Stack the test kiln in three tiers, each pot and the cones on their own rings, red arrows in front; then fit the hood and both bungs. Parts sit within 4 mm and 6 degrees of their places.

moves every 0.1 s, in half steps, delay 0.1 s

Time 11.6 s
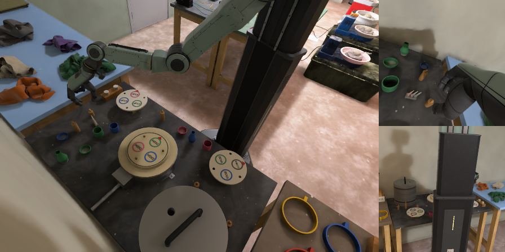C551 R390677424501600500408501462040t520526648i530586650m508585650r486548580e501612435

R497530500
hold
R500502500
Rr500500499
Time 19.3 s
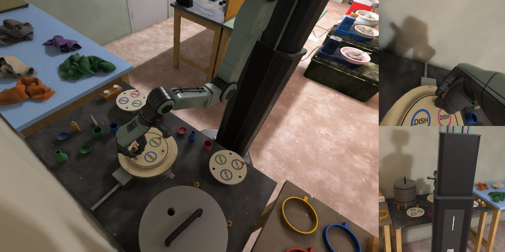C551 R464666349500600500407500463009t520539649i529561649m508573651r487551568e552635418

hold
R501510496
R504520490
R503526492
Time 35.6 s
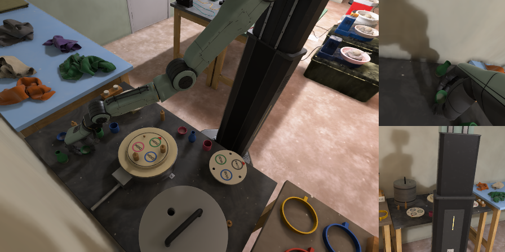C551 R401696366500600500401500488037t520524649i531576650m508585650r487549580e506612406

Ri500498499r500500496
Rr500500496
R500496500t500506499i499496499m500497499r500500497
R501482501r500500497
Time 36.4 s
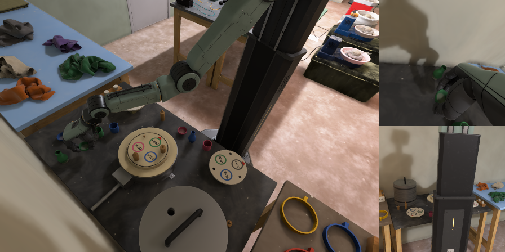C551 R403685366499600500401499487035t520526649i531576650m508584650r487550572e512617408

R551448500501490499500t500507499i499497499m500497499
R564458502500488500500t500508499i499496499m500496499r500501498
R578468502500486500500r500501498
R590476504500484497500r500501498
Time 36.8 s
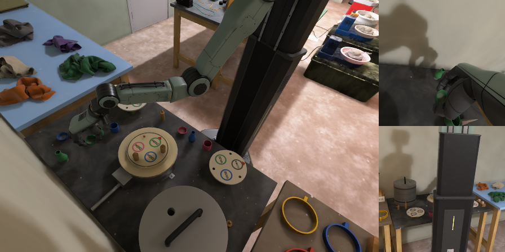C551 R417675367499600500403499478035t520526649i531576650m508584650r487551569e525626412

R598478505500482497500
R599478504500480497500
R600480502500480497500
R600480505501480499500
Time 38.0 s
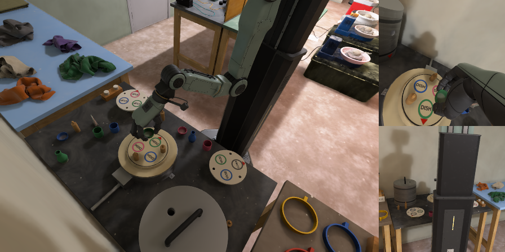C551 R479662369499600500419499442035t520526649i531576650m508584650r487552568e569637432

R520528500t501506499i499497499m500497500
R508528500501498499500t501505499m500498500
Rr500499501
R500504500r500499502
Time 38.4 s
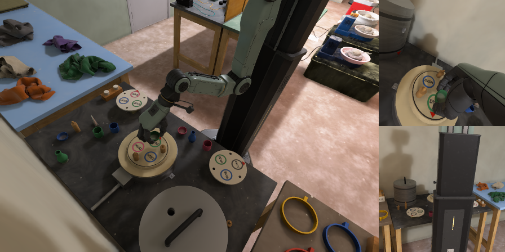C551 R482667369500600500420500440035t520526649i530576650m508584650r487551568e572637434

hold
R500500500
hold
Rt501506499i500497499m500497499
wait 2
R500512500r500500499
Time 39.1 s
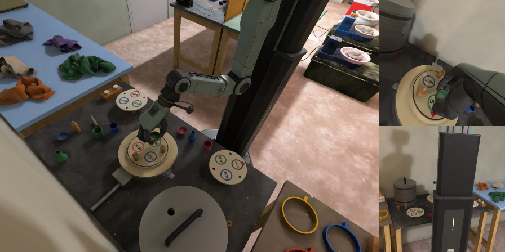C551 R482667369500600500420500440035t520526649i531576650m508584650r487551570e572637434

R500524500
R501528501
R501524501
R500520500
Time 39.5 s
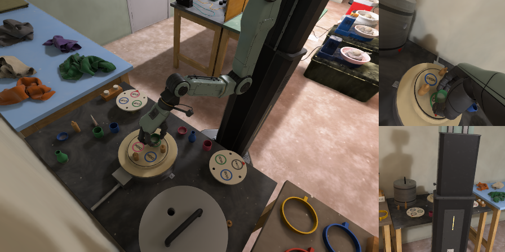C551 R482672370500600500420500440035t520526649i531576650m508584650r487551569e574637435

R500512500t500505499i499498499m500498499
R500506500t500502500i500499500m500499500
R500504500t500499500i500501500m500501500
hold
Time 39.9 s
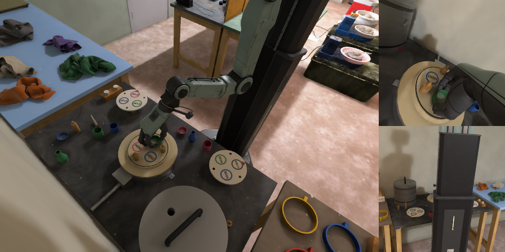C551 R482674370500600500420500440036t520525649i531577650m508584650r487551569e574637435

Rt500499500i500501500m500501500
Rt500499500i500501500m500501500
Rt500497500i500503500m500503500
Rt500494500i500509500m500506500r500499503
Rt500491500i500515500m500509500r500499506
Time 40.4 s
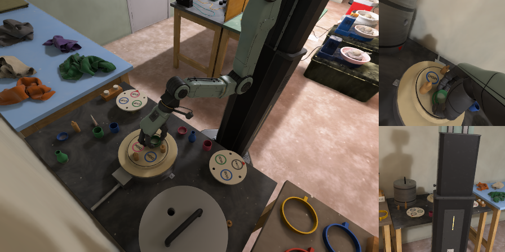C551 R482674370500600500420500440042t520523649i531579650m508587650r487550569e574637435

Ri500514500r500499507
Rt500497500r500499506
Rt500501500r500499504
R500490500t500508500i500495500m500495500r500499503
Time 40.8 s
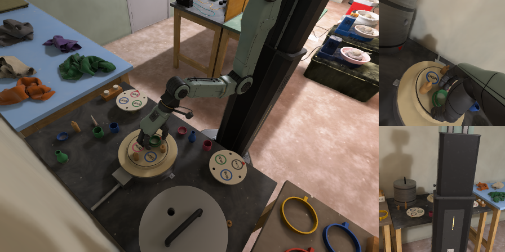C551 R482674370500600500420500440061t520515649i531595650m508595650r487549578e574637435

R500474500i500495500
R506454497499498499500i500495500m500495500r500500501
R514434492499494499500t499504500i500496500m500496500
R527424485500490500500t500501500i500499500m500499500
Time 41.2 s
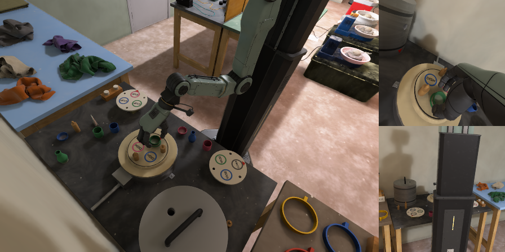C551 R483667369500600500421500439048t520523649i531589650m508589650r487548580e572637434

R543428475500484500500t500505499i499497499m500497499r500501498
R560440464501476499500t500501500i500499500m500499500r500501500
R573456457501472499500t500501500i500499500m500498500
R581470451500468500500t500505500i500497500m500497500r500500498
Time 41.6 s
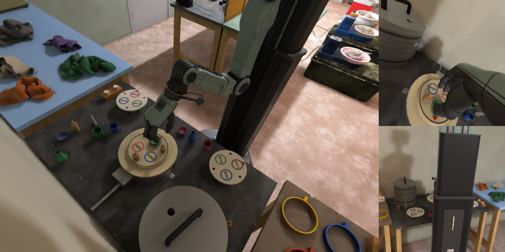C551 R494652363499600500430500428042t520526648i531587650m508587650r487549579e570637433

R585478447499466499500t500500501i500500501m500501500r500499500
R585482444500466497500t500499500i500501500m500501500
R581484440500466497500
R578486437500464497500
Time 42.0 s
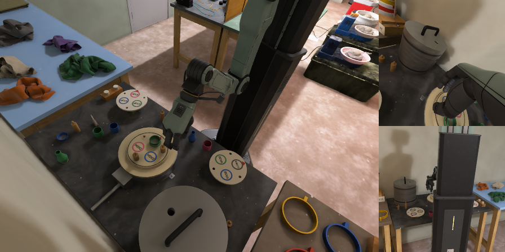C551 R512647351499600501451500413041t520526649i531586650m508586650r487548579e569637433

R577484433499464499500
R574484430499466499500
R571484427500466497500
R567484426499464496500
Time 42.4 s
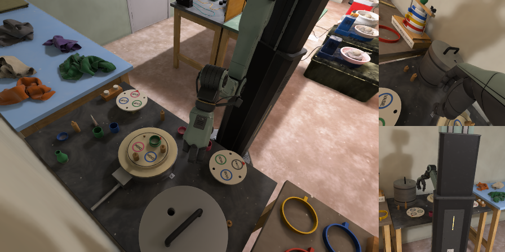C551 R529643336499600501475500403042t520526648i531587650m508586650r487548579e565637425

R564482423497464497500
R562484420499466499500
R560486416499466499500
R556494414499466499500
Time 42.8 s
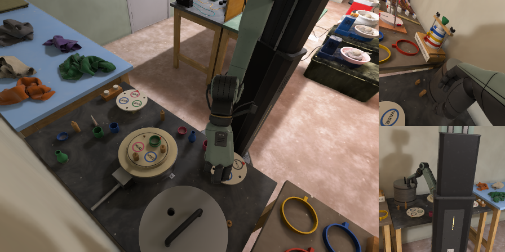C551 R543640319499600500502500400042t520526648i531587650m508586650r487548579e561635410

R553504414499466499500
R547520417499468499500
R540538427499472499500
R533560442499478499500
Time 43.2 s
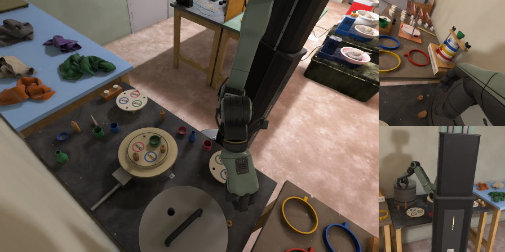C551 R554642301499600501527501404042t520526648i531587650m508586650r487548579e559631397

R524580456497484497500
R516592470496490499500
R507600485497496500500
R503600494499498499500
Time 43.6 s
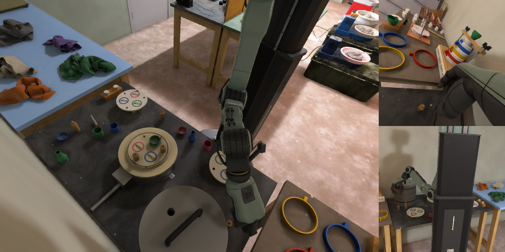C551 R559660292500600501537501407042t520526648i531587650m508586650r487548579e561631397

R500594500
R499576501
R500552500
R501528501
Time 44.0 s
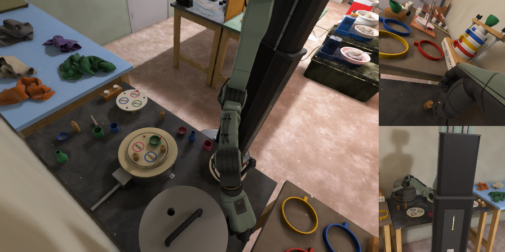C551 R559678292501600501538500407042t520526648i531587650m508586650r487548579e561632401

R500512503
hold
hold
hold
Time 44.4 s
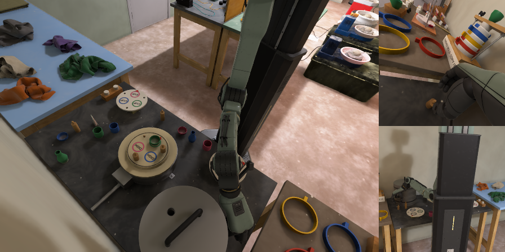C551 R559681292500600500537500407042t520526648i531587650m508586650r487548579e561633401

hold
R500486500
R500472500
R501470501
R503478503
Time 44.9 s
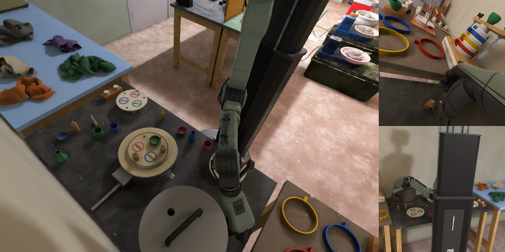C551 R559677292500600500537500407042t520526648i531587650m508586650r487548579e561632401

R504500507
R504520510
R503528509
R503524503
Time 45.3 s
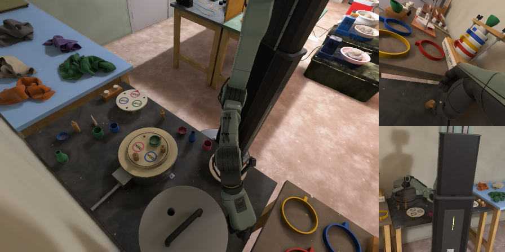C551 R560678293500600500537500407042t520526648i531587650m508586650r487548579e562633403

R501516501
hold
R500500500499500501500
hold
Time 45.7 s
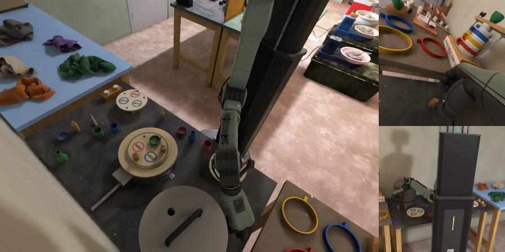C551 R560681294500600500537500407042t520526648i531587650m508586650r487548579e562633403

hold
R500514500t500503500i500497500m500497500
R500530500t500502500i500499500m500499500
R500542500t500505500i500498500m500498500r500501499
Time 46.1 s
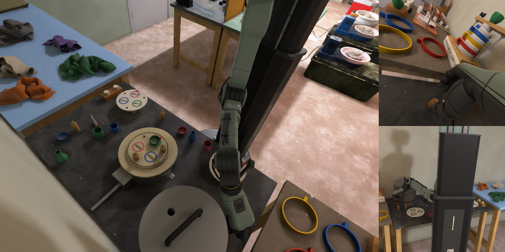C551 R560683294500600500537500407039t520527648i531585650m508585650r487548579e562633404

R500546500t500502500i500498500m500498500r500501500
R500538500i500499500m500499500
R500526500t500505499i500497500m500497499r500500498
R500514500500500500500t500502500i500498500m500497500r500499501
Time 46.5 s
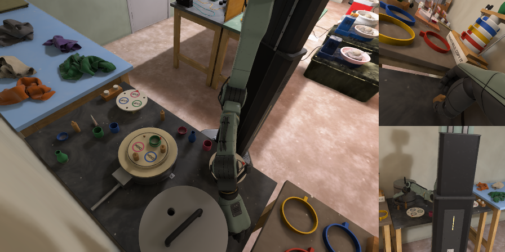C551 R560692293500600500537500407035t520530648i531584650m508583650r487549579e562633404

Rt500503500i500496500m500496500
R500500500i500496500m500496500
Rt500503500i500496500m500496500
Ri500496500m500496500
